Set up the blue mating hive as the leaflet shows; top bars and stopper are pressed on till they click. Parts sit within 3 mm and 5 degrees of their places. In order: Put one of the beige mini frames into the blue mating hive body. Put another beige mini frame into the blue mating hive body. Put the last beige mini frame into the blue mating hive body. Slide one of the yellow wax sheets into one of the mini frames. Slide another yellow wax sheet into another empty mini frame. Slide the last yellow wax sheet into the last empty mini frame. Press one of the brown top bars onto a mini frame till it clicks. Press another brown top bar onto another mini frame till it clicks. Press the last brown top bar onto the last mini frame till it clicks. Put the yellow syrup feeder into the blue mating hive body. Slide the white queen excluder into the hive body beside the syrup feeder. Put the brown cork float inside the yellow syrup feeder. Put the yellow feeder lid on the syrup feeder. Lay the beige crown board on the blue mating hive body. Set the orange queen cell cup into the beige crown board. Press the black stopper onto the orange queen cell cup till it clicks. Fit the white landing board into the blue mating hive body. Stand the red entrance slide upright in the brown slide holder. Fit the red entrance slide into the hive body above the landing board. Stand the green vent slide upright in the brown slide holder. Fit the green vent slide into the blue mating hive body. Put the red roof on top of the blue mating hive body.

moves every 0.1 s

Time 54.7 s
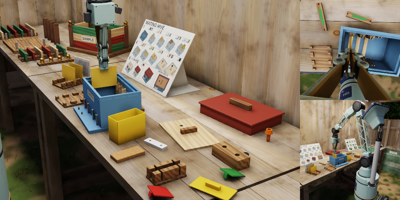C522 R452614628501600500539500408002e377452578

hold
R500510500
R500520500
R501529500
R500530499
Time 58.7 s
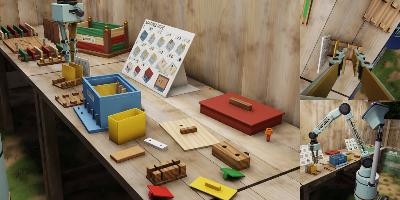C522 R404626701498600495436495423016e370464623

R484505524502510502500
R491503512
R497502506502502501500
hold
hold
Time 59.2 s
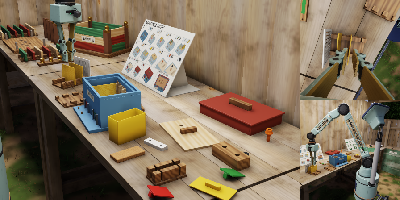C522 R401627706497600496431495428016e369466626

R500509500
R500517500
R500521500
R500517500
R500511500500500500500
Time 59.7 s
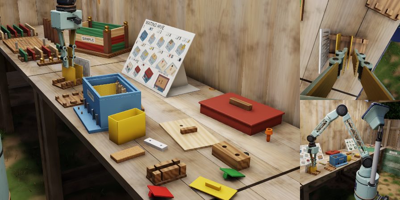C522 R401635706496600496431495428016e371468630

R500505500
hold
R500500500500500500484
hold
hold
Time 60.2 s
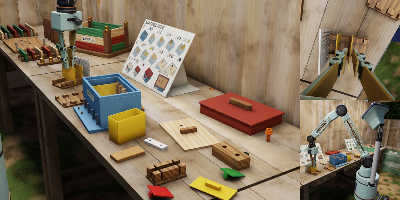C522 R401636706496600496431495428016e371469631

hold
hold
hold
hold
hold
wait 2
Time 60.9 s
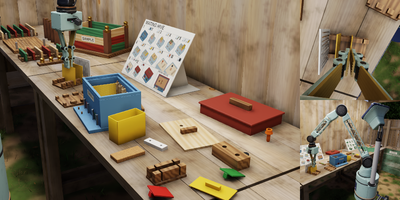C522 R401636706496600496431495428002e371469631

R500485499
R501470498500499500500
R506459489500496500500
R513462479500492500500
R521470467500488500500
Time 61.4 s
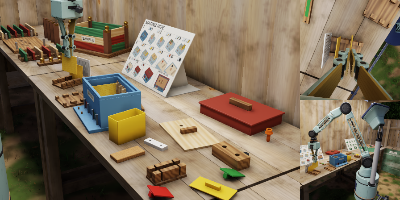C522 R405620700497600497437496423002e369463621

R526480460500485500500
R528488457499483500500
R528488456499483499500
R528488456499483499500
R528487455499483499500
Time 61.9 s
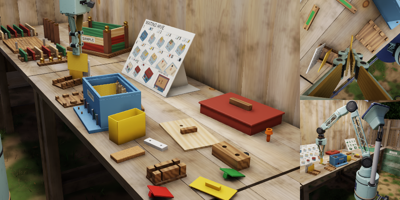C522 R419612678497600499463498407002e370456602

R528487456499483499500
R527487456498483498500
R528488456498483498500
R528487456498483498500
R528488455499483499500
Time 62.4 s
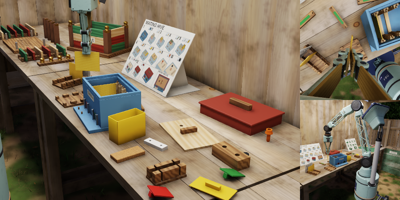C522 R432606657498600500490499401002e369452587

R528487455499483499500
R529488456499483498500
R529487456498483498500
R528487456498483498500
R528489456498483498500
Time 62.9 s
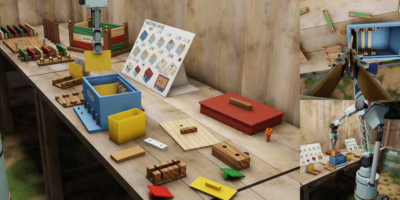C522 R447599632499600502524502403002e368449575

R527496459498484498500
R524505464498487498500
R515515478498492499500
R506520490498496499500
R501515498
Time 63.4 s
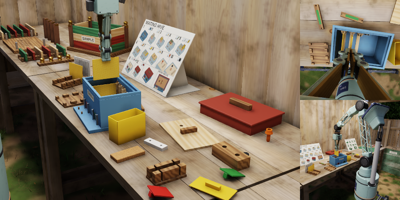C522 R455604619499600501540501408002e372450571

R500506500
hold
hold
hold
R501503500
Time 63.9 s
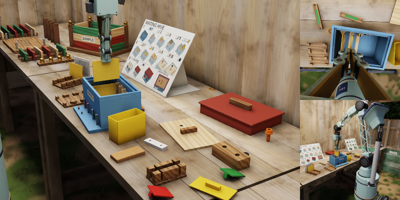C522 R455604619500600500540500408002e372450572

R501505500501500500500
R501506500
R500505500
R500506501
R499506500
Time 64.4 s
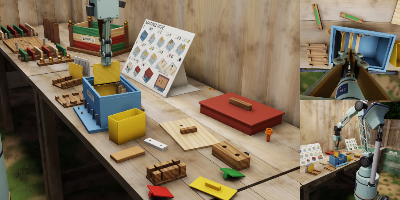C522 R456607619500600501540501408002e374450573

R499506500
R500505500
R501505500
R500505500
R500505500
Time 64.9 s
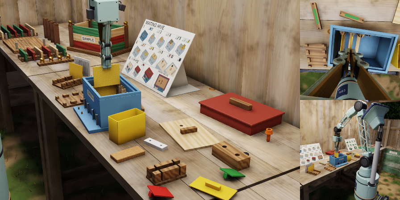C522 R456610619500600501540501408002e375451574

R500506500
R500506500
R500506500
R500505500
R500505500
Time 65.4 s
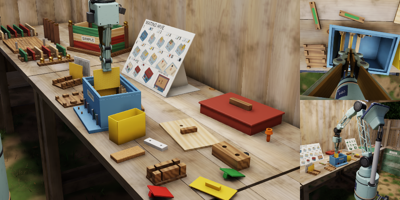C522 R456613619500600501540501408002e377451575

R500503500
hold
hold
R500510500
R500521500
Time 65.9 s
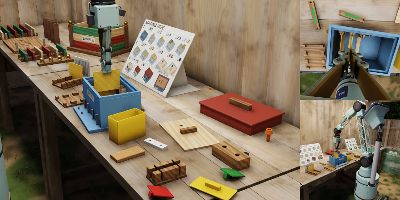C522 R455616619500600501540501408002e378452575

R500529500
R499529500
R500529500
R500525500
R500516500
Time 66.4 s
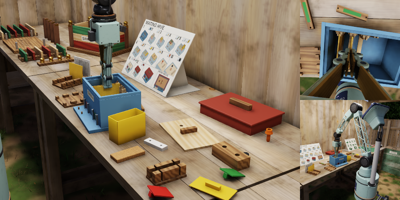C522 R455631619500600501540501408002e388456581

R500509500500500500510
R500504500500500500504
hold
hold
hold
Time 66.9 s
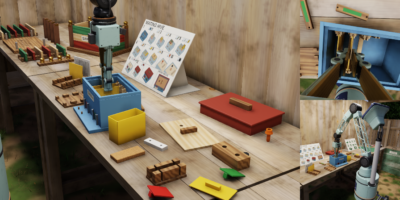C522 R456632619500600501540501408010e390456582

hold
R500484500500500500506
R499469503500501500500
R492463514500505500500
R486471529500510500500
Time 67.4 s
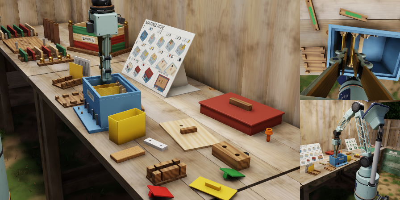C522 R454622621500600501537501407016e383453579

R479485541499514501500
R475498546499517501500
R476507551500518501500
R474506550500518501500
R474505550501517501500
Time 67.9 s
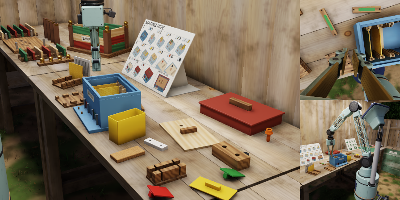C522 R441620647501600497505497400016e378454589

R474506550501517502500
R474506550502518502500
R475506551502518501500
R474506550501518501500
R474507551501517502500
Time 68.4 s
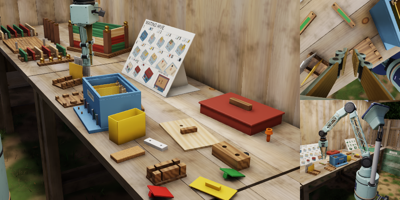C522 R428623673500600496474496404016e377458604

R474507550502517502500
R475506550502518501500
R474506550502518501500
R474506551501517502500
R475506549501517502500
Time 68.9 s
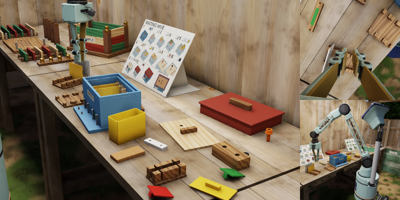C522 R416625699498600495445495416016e375465621

R476506546501516501500
R480505538502514501500
R485504528502510501500
R493502515502505501500
hold
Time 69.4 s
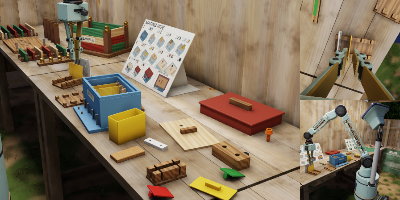C522 R408627714498600495431495428016e373470632

hold
hold
R500509500
R500518500
R500521500
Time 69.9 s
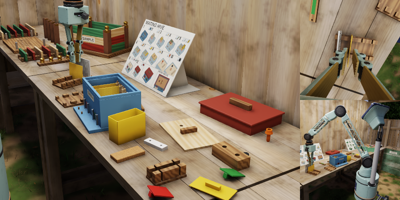C522 R408632714497600496431495428016e374471633

R500517500
R500510499
R500506500
hold
hold
R500500500500501500484
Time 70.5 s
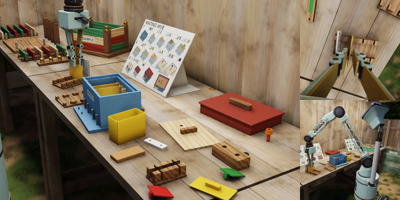C522 R408636714497600497431495428016e375473636

hold
hold
hold
hold
hold
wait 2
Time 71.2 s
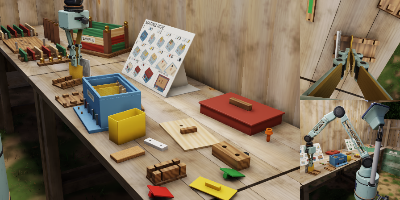C522 R408636714497600497431495428002e375473636

R501484500
R501468499500499500500
R504455491500497500500
R508456483500494500500
R515463470500491501500
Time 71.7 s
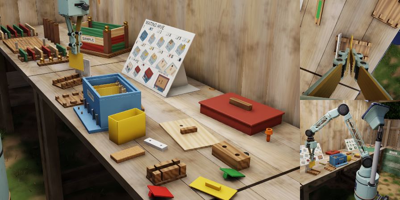C522 R411618709497600498435496424002e372466626

R520474461500487501500
R523485454499485500500
R523488452499485499500
R524490452499485499500
R524491451498484499500
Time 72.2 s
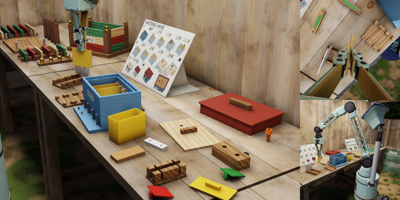C522 R421611687497600499455498411002e372458606

R524491451498484499500
R524491452498484499500
R524490451498484499500
R525490452498484499500
R524491451498485499500
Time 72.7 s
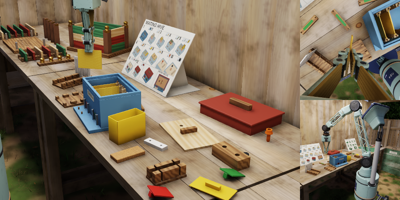C522 R434605662498600500483499402002e371453590

R524491451499485499500
R524491451499484498500
R524490451498484498500
R524491452498484498500
R524491451498484499500
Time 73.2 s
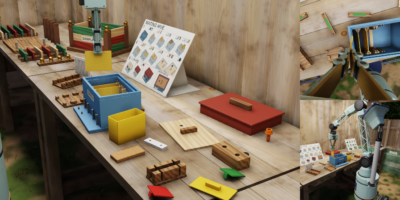C522 R447600635499600501514501401002e369450576

R524490451498485499500
R525492452498485499500
R523499455498485498500
R520508461498487498500
R513516475497492498500
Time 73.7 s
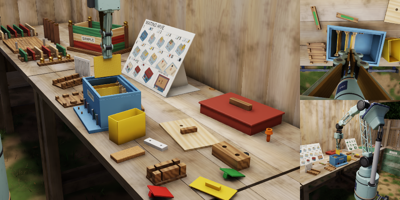C522 R457598613500600502537502407002e369449568

R506520489497497499500
R501515499
R500506501
hold
hold
